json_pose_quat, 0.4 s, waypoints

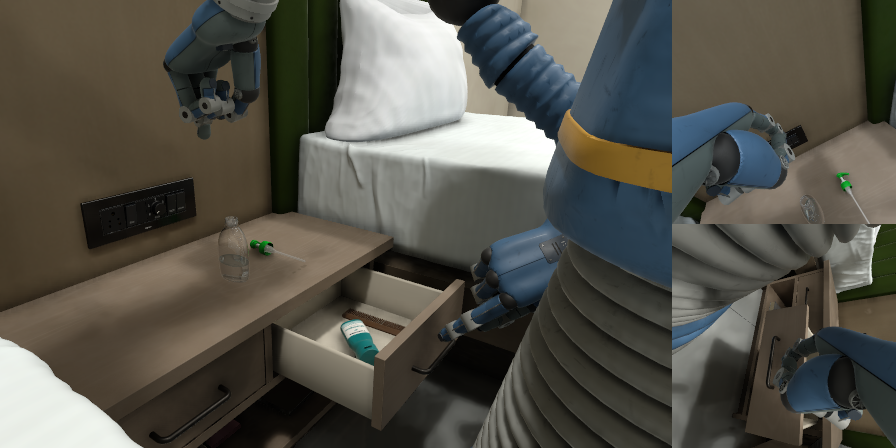R 295 -268 113, 53 -43 -73, 56 82 -8, 0, tips 56 124 151, 51 176 194, 9 64 104, -18 60 95. L 677 -36 398, 0 -13 -99, -100 0 0, 0, tips 55 -124 151, 50 -176 193, 9 -65 103, -18 -61 95. Camera 100 495 528, 54 -77 -34, -82 -58 1
{"right": {"position": [0.295, -0.268, 0.113], "rotation": [0.336, 0.262, 0.894, -0.141], "gripper": 0.000, "thumb": [0.056, 0.124, 0.151], "index": [0.051, 0.176, 0.194], "middle": [0.009, 0.064, 0.104], "ring": [-0.018, 0.060, 0.095]}, "left": {"position": [0.677, -0.036, 0.398], "rotation": [0.045, 0.705, -0.706, 0.045], "gripper": 0.000, "thumb": [0.055, -0.124, 0.151], "index": [0.050, -0.176, 0.193], "middle": [0.009, -0.065, 0.103], "ring": [-0.018, -0.061, 0.095]}}

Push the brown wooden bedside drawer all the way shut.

{"right": {"position": [0.363, -0.266, 0.090], "rotation": [0.362, 0.316, 0.871, -0.101], "middle": [0.009, 0.064, 0.103]}, "left": {"rotation": [0.045, 0.705, -0.706, 0.044]}}
